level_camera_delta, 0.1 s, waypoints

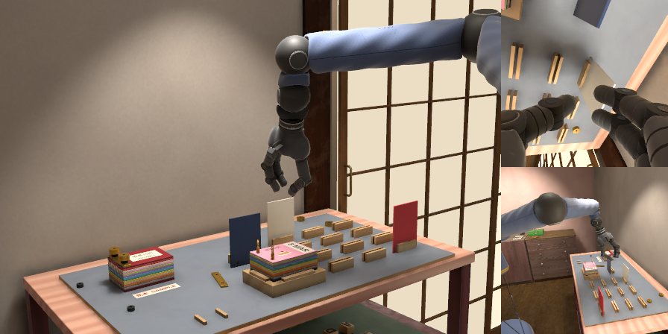R 83 354 1517, -5 91 42, -75 -32 58, 19, tips 0 -21 177, 15 20 178, -15 20 178. Base. Camera 552, 0 20 98, 100 2 0

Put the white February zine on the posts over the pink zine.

R492501517498509491500t500500500i500500499m500500500 B500500500
